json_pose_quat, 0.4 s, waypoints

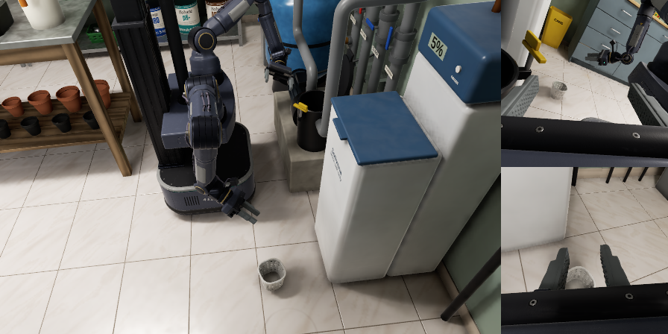R 206 -548 410, 75 -42 -51, -32 -91 26, 38. L 391 69 569, -16 -99 -7, -91 12 39, 110. Camera 174 -1326 1497, 3 69 -72, 99 -9 -5
{"right": {"position": [0.206, -0.548, 0.410], "rotation": [0.197, 0.866, -0.084, 0.452], "gripper": 0.038}, "left": {"position": [0.391, 0.069, 0.569], "rotation": [0.596, 0.577, -0.451, 0.330], "gripper": 0.110}}

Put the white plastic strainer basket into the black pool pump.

{"right": {"position": [0.225, -0.547, 0.325], "rotation": [0.185, 0.927, -0.017, 0.326]}, "left": {"position": [0.364, 0.111, 0.569], "rotation": [0.597, 0.576, -0.452, 0.330]}}
